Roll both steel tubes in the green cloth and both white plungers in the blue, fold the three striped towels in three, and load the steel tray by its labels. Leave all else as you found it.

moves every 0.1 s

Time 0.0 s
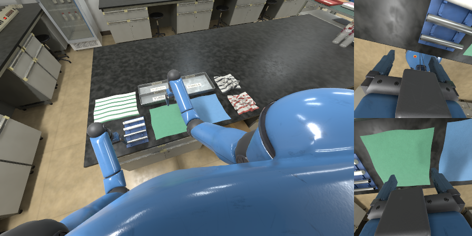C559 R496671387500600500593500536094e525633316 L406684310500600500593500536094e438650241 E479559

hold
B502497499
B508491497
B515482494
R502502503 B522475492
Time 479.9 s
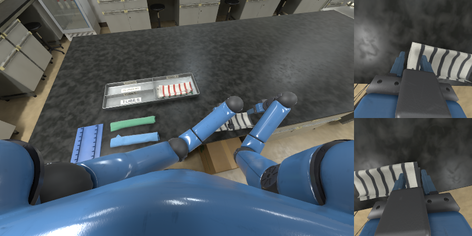C560 R622661353497595531600500510045e579641279 L562661347497595531600500510044e500623284 E500560

R502519489497500499500 L505519489497500499500
R502515492497500500500 L503515492497500500500
R501508496498500500500 L501509496
R500502499
L500500499
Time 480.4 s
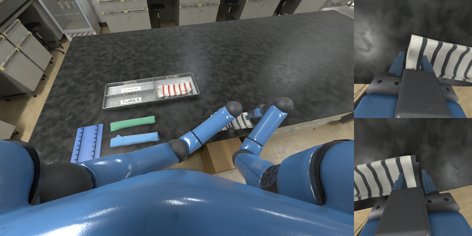C560 R623668349497596527600500510046e578643276 L563668343497596527600500510047e500624283 E500560

hold
hold
hold
R500502500499500501500 L500502500499500499500
R500505500498499501500 L500505500498500497500
R500507500497499502500 L500508501498500497500
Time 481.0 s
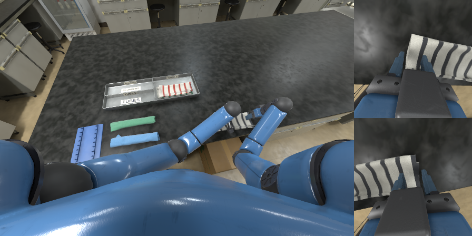C560 R623669349496597525599501510046e578642276 L563670343500597526600498510047e499625283 E500560

R499508500496500503500 L501508501497501497500
R499509499496500503500 L501508500497501496500
R499508499496499502500 L501508500497501496500
R499506500497499502500 L500507500497501497500
R499505500498499502500 L500505500
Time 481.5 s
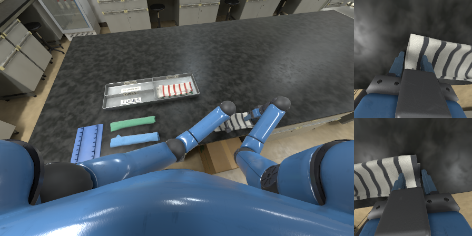C560 R622674349491598519599507511046e580641279 L564674343505598520599493508047e497626284 E500560

L500502500499500499500
L500500499
hold
hold
R500500500 L500500500
R500501500
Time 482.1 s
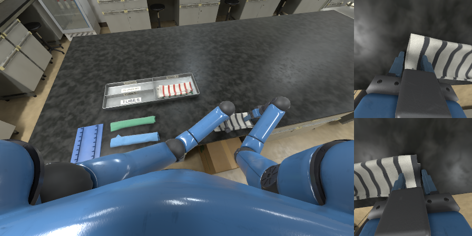C560 R622674349490598518599508512046e580641279 L564674343506598520599492508047e497626284 E500560

R500501500
R499501500 L500501500
R499501500
R500502500
hold
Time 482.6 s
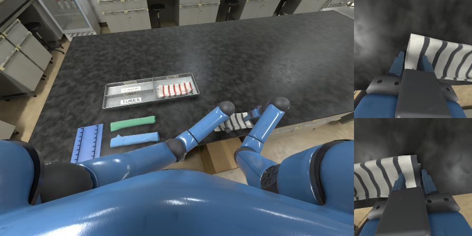C560 R622675349491598518599507512046e580641279 L564675343506598520599492508047e497626285 E500560

R500503501500500500503 L500501501
R499502501500500500497 L501502501500500500497
R499502500500500501500
R498502500500500501492 L502502501
R497502500 L503501501
